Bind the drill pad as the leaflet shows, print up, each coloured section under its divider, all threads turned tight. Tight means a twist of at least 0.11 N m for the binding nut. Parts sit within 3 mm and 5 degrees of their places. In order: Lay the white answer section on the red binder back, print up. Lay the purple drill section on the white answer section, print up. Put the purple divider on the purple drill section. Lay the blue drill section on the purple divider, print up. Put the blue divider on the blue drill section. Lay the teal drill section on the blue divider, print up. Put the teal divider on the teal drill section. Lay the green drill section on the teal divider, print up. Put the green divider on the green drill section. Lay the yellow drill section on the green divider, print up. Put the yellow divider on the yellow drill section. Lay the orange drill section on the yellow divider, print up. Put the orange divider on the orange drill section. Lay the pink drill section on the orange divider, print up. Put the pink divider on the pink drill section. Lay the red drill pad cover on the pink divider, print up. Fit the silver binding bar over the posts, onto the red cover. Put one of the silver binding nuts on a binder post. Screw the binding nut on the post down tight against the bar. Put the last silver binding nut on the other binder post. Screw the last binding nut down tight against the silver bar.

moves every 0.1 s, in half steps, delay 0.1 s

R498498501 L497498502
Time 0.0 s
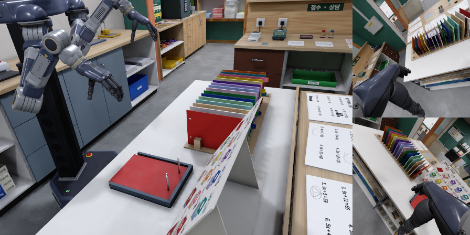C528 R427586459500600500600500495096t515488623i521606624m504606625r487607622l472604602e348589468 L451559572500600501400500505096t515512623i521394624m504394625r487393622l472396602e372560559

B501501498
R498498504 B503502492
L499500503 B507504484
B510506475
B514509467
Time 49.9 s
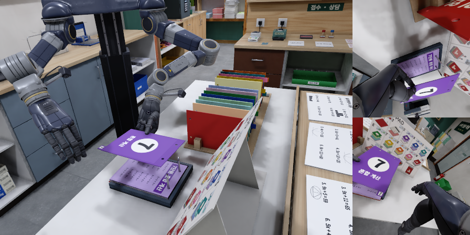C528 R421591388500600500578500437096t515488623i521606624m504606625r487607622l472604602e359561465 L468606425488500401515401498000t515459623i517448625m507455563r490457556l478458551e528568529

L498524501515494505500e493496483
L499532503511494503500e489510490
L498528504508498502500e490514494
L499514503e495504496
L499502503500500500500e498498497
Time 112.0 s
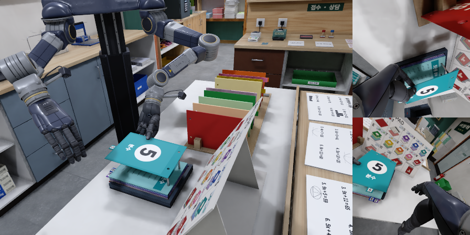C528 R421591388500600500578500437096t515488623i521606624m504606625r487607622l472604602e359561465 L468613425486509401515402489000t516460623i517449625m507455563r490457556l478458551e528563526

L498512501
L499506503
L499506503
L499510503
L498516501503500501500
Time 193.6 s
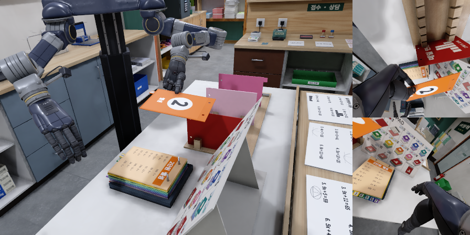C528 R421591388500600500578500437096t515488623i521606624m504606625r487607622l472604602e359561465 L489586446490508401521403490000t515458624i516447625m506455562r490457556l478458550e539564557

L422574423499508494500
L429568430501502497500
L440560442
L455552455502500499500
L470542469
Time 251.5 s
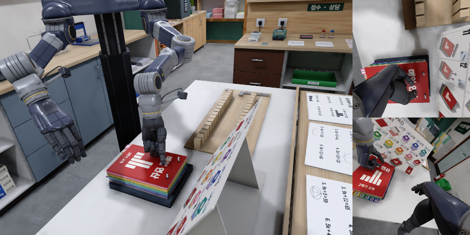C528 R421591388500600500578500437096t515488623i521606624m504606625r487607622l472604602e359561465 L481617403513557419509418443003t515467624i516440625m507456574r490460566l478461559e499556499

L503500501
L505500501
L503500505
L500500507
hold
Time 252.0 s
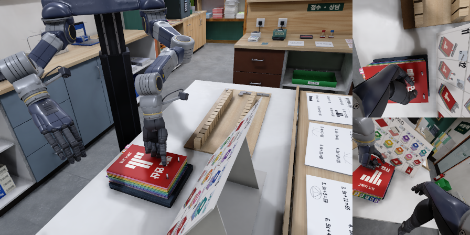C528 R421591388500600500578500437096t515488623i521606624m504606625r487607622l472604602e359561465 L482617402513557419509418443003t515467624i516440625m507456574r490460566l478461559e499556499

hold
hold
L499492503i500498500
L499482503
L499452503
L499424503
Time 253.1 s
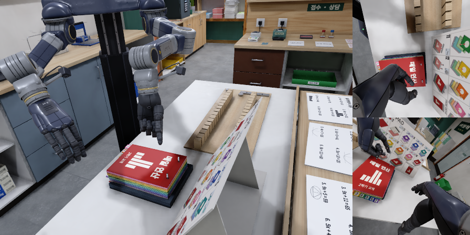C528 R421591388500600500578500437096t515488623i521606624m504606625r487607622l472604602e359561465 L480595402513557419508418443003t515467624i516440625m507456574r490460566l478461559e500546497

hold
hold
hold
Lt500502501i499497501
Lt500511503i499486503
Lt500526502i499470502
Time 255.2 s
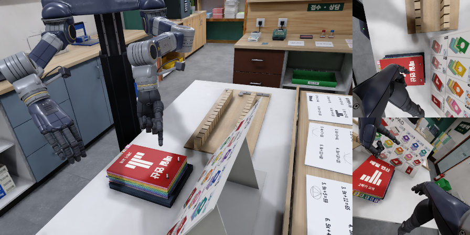C528 R420591388500600500578500437096t515488623i521606624m504606625r487607622l472604602e359561465 L483593401517557420511418444072t515512623i515394623m507456574r490460566l478461559e500546497

L550490510498474504500
L561488513498466504500
L572486516496460505500e519488509
L585484522494454506500e526488513
L595480528492448507500e529496518
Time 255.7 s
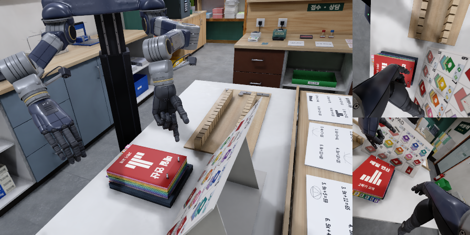C528 R421591388500600500578500437096t515488623i521606624m504606625r487607622l472604602e359562465 L501590405540556427532417454072t515512623i515394623m507456574r490460566l478461559e507544500

L602480535492442507500
L610480542491438508500
L617476549489432509500
L622474561488426507500
L622474570486422508500
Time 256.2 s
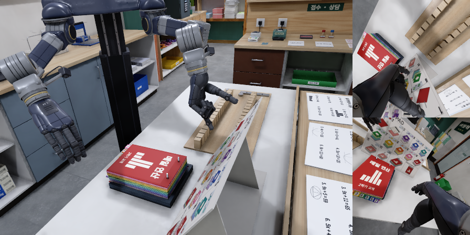C528 R421591388500600500578500437096t515488623i521606624m504606625r487607622l472604602e359561465 L534584417572555458556418490072t515512623i515394623m507456574r490460566l478461559e517543508

L623472579483418507500
L623472587481414507500
L621472596479410508500
L617470605476408507500
L613470612474406504500
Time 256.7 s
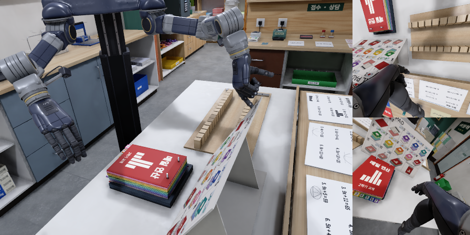C528 R421591388500600500578500437096t515488623i521606624m504606625r487607622l472604602e359561465 L568577443580559513546426550072t515512623i515394623m507456574r490460566l478461559e529541521

L607470618473404502500
L600470622473402502500
L591470627472400500500
L585470629470400497500e525482562
L577468631468402493500e526484564
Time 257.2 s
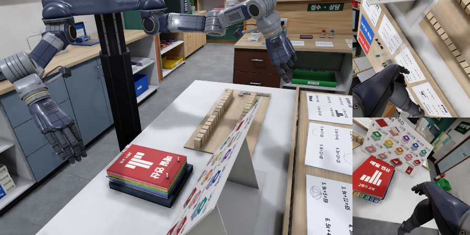C528 R421591388500600500578500437096t515488623i521606624m504606625r487607622l472604602e359561465 L594570478544570557481446582072t515512623i515394623m507456574r490460566l478461559e538539538

L571468632469404490500
L565470634469404490500
L558472633468406489500
L549470631470408485500
L544470630472410484500
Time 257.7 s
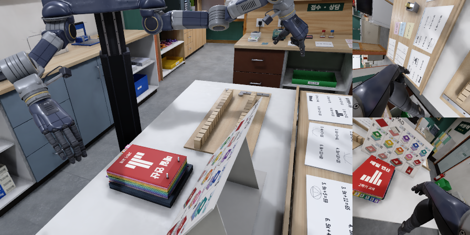C528 R421591388500600500578500437096t515488623i521606624m504606625r487607622l472604602e359561466 L610563514499585552415472544072t515512623i515394623m507456574r490460566l478461559e543537556

L538468628471414482500e502486562
L533470627473418481500
L526470624476422479500
L520470616479426480500
L515474612479432480500
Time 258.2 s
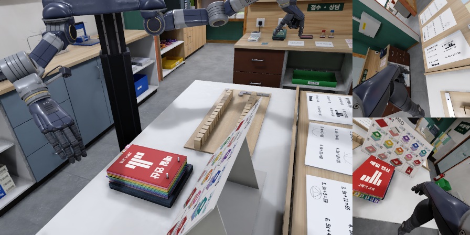C528 R421590388500600500578500437096t515488623i521606624m504606625r487607622l472604602e359561465 L619556546486597522403491476072t515512623i515394623m507456574r490460566l478461559e543535572

L511476605482436481500
L505478599484442481500e495492538
L502478590487448482500e492490537
L499478582488452484500
L496480572489458486500
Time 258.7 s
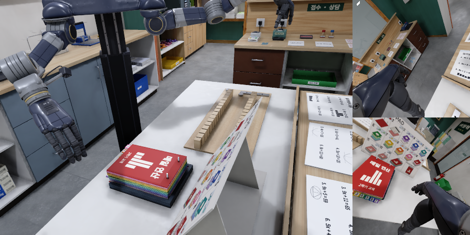C528 R421590388500600500578500437096t515488623i521606624m504606625r487607622l472604602e359561465 L622550571497600501429499430072t515512623i515394623m507456574r490460566l478461559e541533583

L494484561492466486500
L494488550493472488500
L496490540495478491500
L496492528497486495500
L496494516498492497500
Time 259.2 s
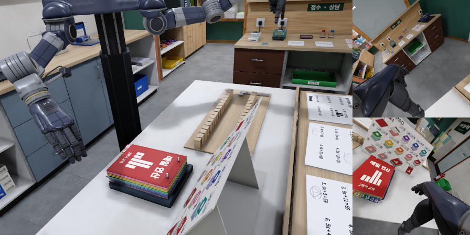C528 R421591388500600500578500437096t515488623i521606624m504606625r487607622l472604602e359561465 L622547583507600495448500415072t515512623i515394623m507456574r490460566l478461559e539533588

hold
hold
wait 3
L494498501
hold
hold
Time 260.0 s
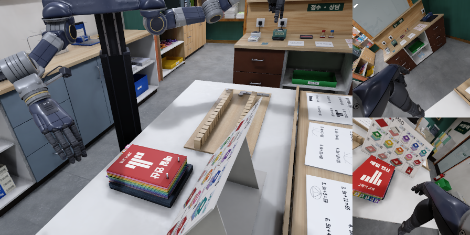C528 R421591388500600500578500437096t515488623i521606624m504606625r487607622l472604602e359561465 L621547584507600495449500414072t515512623i515394623m507456574r490460566l478461559e539533589

hold
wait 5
R505496520500498500500 L497504502t500491502i500510502
R514494543500494500500 L498514501t500484501i500518499
R524492569499490498500 L499538503t500484498i500517496
R533488587499488498500 L499562503498502501500t500489494i500513488e496540516
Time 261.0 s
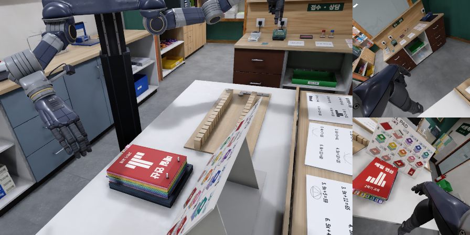C528 R424590397501600500580499440096t515488623i521606624m504606625r487607622l472604602e356565467 L622551584507600495449500414048t515497624i515412623m507456574r490460566l478461559e539536590

R537486599500486500500 L499594503t501490487i501512485e490558522
R536488597501488502500 L499618503t501490485i501510488
R527492577501492502500 L501634502t501488488i501509494
R519496552500494500500 L501636502t500495494i500502499
R509498527 L497634499t500497498i500503500e481570504
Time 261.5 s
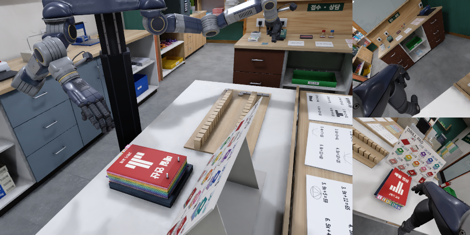C528 R433587418500600499585499448096t515488623i521606624m504606625r487607622l472604602e354572470 L622583584507600494448499415025t516481607i517427607m507456574r490460566l478461559e535556594

L494626501502498499500i500501500e480560502
L493602504t500496499i501505498m500500498r500499498l501500499
L496576505t500499500i500501500m500501500r500499500l501500500
L498544504t500495499i500505499m500500499r500500499l500500499
L497520502502500499500t501499501i500498501m500500501r500500501l500500501
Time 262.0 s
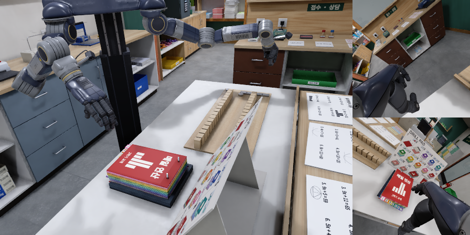C528 R434587419500600499586500448096t515488623i521606624m504606625r487607622l472604602e354572470 L622609585507600495449500414020t516479606i517430607m507457574r490460566l479461559e531568594

L497506502
Lt500501501
hold
hold
B502498501
B509491503
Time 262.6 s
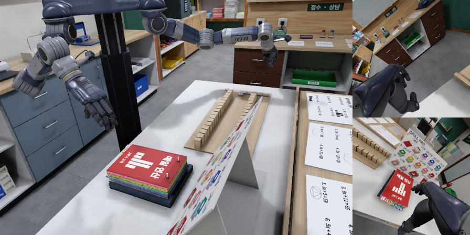C528 R434587419500600499586500448096t515488623i521606624m504606625r487607622l472604602e354572470 L622610585507600496449500414020t517478607i517428607m507456574r490460566l479461560e531568593

L497496499 B518481507
B527472511
B534465514
B540460515
B543457516
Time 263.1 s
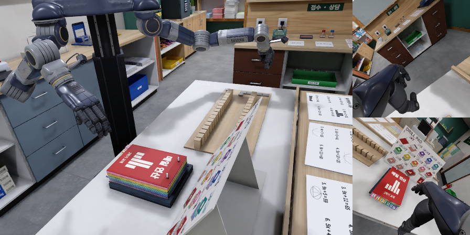C528 R429587404500600499587499451096t515488623i521606624m504606625r487607622l472604602e347572449 L611609576508600496452501412020t517478607i517428607m507456574r490460566l479461560e519568579

B544456517
B542457517
B538461516
B533467513
B526475510
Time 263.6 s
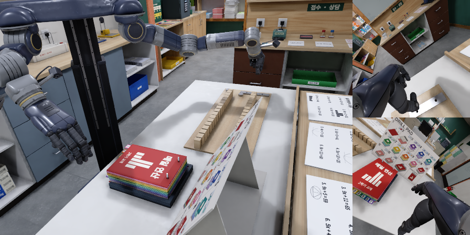C528 R424588377500600500590500457096t515488623i521606624m504606625r487607622l472604602e340572418 L595609560508600497457501410020t517478607i517428607m507456574r490460566l479461560e503568559

B516483506
B507492503
hold
hold
hold
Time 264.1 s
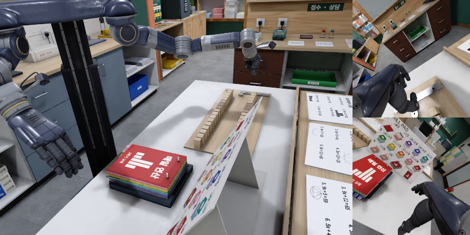C528 R423587370500600499591499458096t515488623i521606624m504606625r487607622l472604602e338572412 L591610556508600497459500409020t517478607i517428607m507456574r490460566l479461560e500568555

hold
hold
R495500499
hold
hold
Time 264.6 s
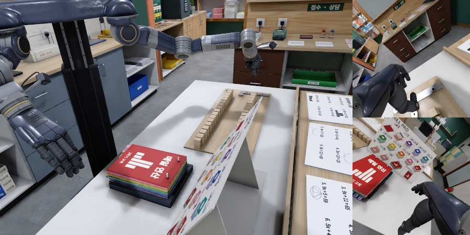C528 R423587370500600499591500458096t515488623i521606624m504606625r487607622l472604602e338572412 L591610556508600497459501409020t517478607i517428607m507456574r490460566l479461560e500568554

hold
hold
hold
hold
hold
hold
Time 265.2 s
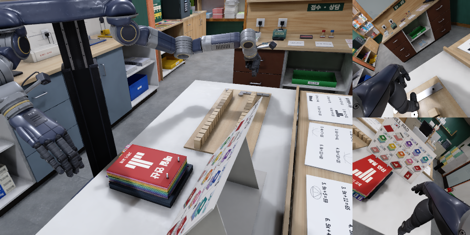C528 R423587370500600499591500458096t515488623i521606624m504606625r487607622l472604602e338572412 L591610556508600497459500409020t517478607i517428607m507456574r490460566l479461560e500568554

L490516503501500502500
L485536506503500505500
L479568508503500510500
L476586507503500510500
L477576509502500508500
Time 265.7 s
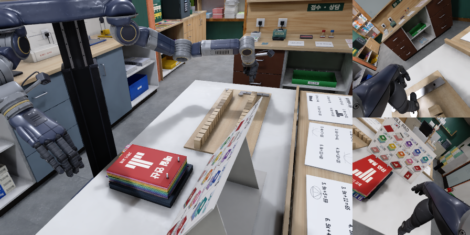C528 R423587370500600499591500458096t515488623i521606624m504606625r487607622l472604602e338572412 L587623557502600499459500409020t517478607i517428607m507456574r490460566l479461560e498574553

L482548506
L489522504
hold
hold
hold
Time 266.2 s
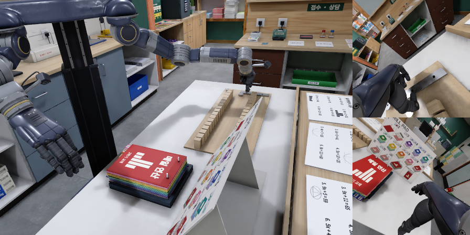C528 R423587370500600499591500458096t515488623i521606624m504606625r487607622l472604602e338572412 L585630558500600500459500409020t517478607i517428607m507456574r490460566l479461560e497577552

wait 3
L497502502
L498508501
L497518499e501500497
L497526499
L497526502
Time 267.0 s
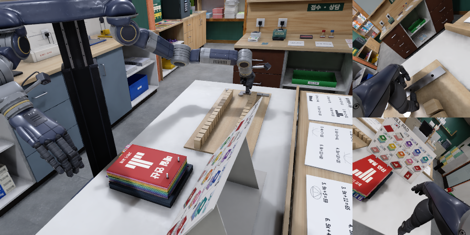C528 R423587370500600499591500458096t515488623i521606624m504606625r487607622l472604602e338572412 L585634558500600500459500409020t517478607i517428607m507456574r490460566l479461560e497577552

L498520501
L498512501
hold
hold
hold
Li499500501
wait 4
Lt501495500i501505500
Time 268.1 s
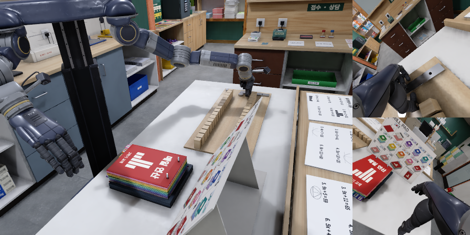C528 R423587370500600499591500458096t515488623i521606624m504606625r487607622l472604602e339572412 L585637558500600500459500409020t516478607i517429608m507456574r490460566l479461560e497578551

hold
Li501505500
Lt500498500i500505501
hold
Lt500498500i500505500
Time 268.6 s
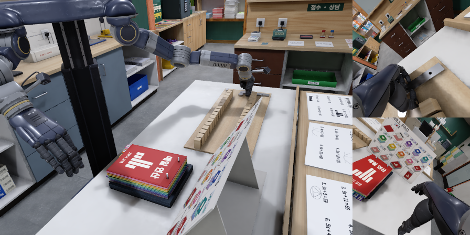C528 R423587370500600499591500458096t515488623i521606624m504606625r487607622l472604602e339572412 L585637558500600500459500409012t517473607i518436608m507456574r490460566l479461560e497578551

Lt500499499i500503499
Lt501491496i502509495m500500497r500500497l500500498
Lt502485493i503514492
L497500499t501483492i503516491m500500497r500500497l501500497
L498496501t501481491i503518490m500500497r500500497
L498490501m500500497r500500497l501499498
L497472499m500500497r500500497l500500498
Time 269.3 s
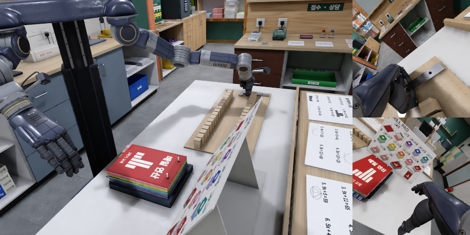C528 R423587370500600499591500458096t515488623i521606624m504606625r487607622l472604602e339572412 L585637558500600500459500409010t518471607i519437608m507456570r490460562l479460556e497578551

L496446498t502482491m500500497r500500497l500500498
L494426494
L489416486m500500497r500499497l500499498
L485416471e507476512
L483422459
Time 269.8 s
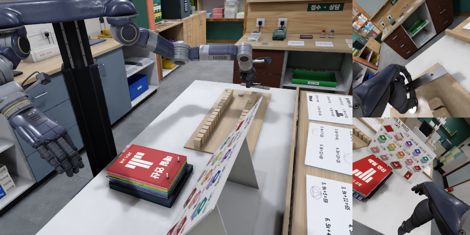C528 R423587370500600499591500458096t515488623i521606624m504606625r487607622l472604602e338572412 L584620555500600500459500409009t517471607i521437608m507456565r490459558l479460553e497574555

L477438446500502500500m500499498r499499499l500499498
L473456430500506500500
L466474418497510499500
L462488408497518499500t503483491r500499499e498514489
L458496402496526498500e495518491
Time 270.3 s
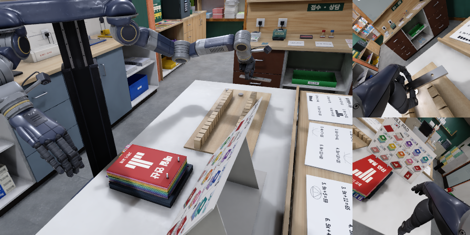C528 R423587370500600499591500458096t515488623i521606624m504606625r487607622l472604602e339572412 L577608537501600499454500411009t517470607i521437608m507455563r490458557l478458551e498575553

L456498398494532497500e490522492
L454498397492538495500
L452498398492542495500
L452498398494544497500
L450498399494544497500e494514490
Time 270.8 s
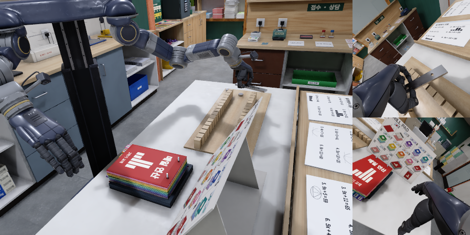C528 R423587370500600499591500458096t515488623i521606624m504606625r487607622l472604602e338572412 L565608509504600493427498432009t518471607i521437608m507455563r490458556l478458551e494581551

L448500400494544497500e497512490
L447498401494544497500e501512486
L447498401495544496500e502510480
L445498402496544498500e506506478
L441498404495544499500e509504476
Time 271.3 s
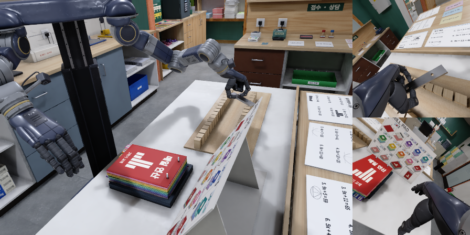C528 R423587370500600499591500458096t515488623i521606624m504606625r487607622l472604602e339572412 L551608481503599488405499468009t518471607i521437608m507455563r490458556l478458551e494584546

L440498405495544499500e512504472
L440498405497544499500e514500469
L438498407497542499500e515498463
L436498408497542499500t503482490r500499500e518496459
L432498408497542499500e519496457
